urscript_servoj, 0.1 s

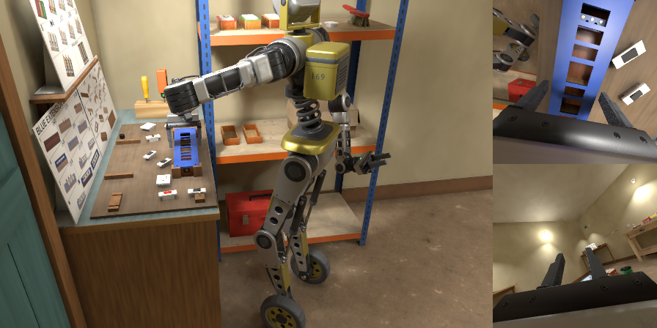R joints -21 21 -79 39 96 -102 28, -292 -202 780, -84 22 49, 12 97 -22, 40. L joints 72 63 -91 117 -105 79 2, 372 256 902, 0 0 -100, 80 60 0, 95. Torso joints 465. Base. Camera -440 1300 1504, 41 -78 -47, -88 -47 -1
servoj([-0.3633, 0.3719, -1.3753, 0.6794, 1.6818, -1.7778, 0.4926]) # right
rq_move(162) # right
servoj([1.2621, 1.0951, -1.5891, 2.0382, -1.8336, 1.3718, 0.0408]) # left
rq_move(34) # left
set_torso([0.465])
set_base([0.000, 0.000, 0.0000])

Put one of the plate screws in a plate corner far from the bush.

servoj([1.2830, 1.0737, -1.5694, 2.0383, -1.8101, 1.4061, 0.0892]) # left
set_base([0.000, 0.000, 0.0005])
